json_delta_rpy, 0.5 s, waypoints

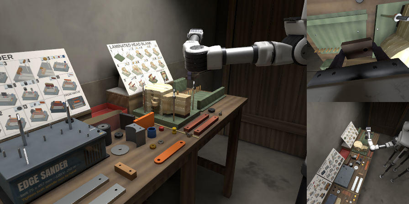R 741 -100 991, 8 -5 -100, -18 98 -7, 78. Base. Camera 114 919 1248, 64 -70 -33, -74 -67 -2

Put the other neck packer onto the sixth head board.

{"arm": {"position": {"x": -15.6, "y": 39.3, "z": 30.4}, "rotation": {"roll": -2.3, "pitch": 5.1, "yaw": 48.7}, "grip": 0.61}, "base": {"forward": 0.1, "left": -0.1, "turn_left": 0.0}}
